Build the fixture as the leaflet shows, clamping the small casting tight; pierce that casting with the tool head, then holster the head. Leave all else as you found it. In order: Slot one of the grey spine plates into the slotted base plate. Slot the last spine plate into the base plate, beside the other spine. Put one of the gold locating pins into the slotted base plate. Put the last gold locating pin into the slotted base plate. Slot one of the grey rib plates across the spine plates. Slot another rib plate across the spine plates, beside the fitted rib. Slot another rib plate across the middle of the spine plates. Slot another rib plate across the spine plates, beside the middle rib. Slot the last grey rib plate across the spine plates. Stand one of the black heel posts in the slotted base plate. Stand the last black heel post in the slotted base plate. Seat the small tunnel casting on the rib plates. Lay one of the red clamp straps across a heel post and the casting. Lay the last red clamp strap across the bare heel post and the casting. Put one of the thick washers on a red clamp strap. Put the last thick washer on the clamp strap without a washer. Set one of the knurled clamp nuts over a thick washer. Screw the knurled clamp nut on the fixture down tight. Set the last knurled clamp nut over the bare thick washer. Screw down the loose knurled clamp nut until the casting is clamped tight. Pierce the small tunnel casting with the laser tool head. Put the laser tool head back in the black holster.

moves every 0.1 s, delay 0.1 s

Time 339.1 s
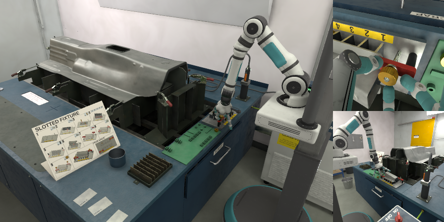C529 R592723628499592539401505486036t500474647i611464630m515521647r485521647l389464630e613566590

R503500500500479501500l497499497
R502500500500484501500
R501499500500491500500
Rt500502500m500498500r501499500l498499498
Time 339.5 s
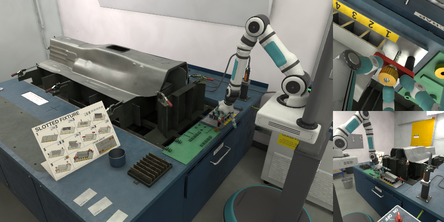C529 R593723628489592538408505461036t500474647i613464629m514521647r485521647l389464631e616566592

Rt500505500m497496500r503496500
Rt500505500m497496500r503496500
Rt500505500m497496500r503496500
Rt500505500m497495500r503495500
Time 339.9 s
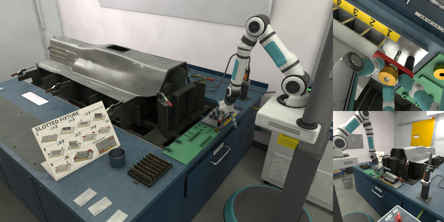C529 R593723628488592537409505459028t500479647i613464629m513517647r487518647l389464631e616566592

Rt500505500m497495500r500499500
Rt500504498m497496498r503496498
Rt500516490i496501504m491487491r510487491l501500501
Rt500523485i494502505m487482486r514481487l504502504
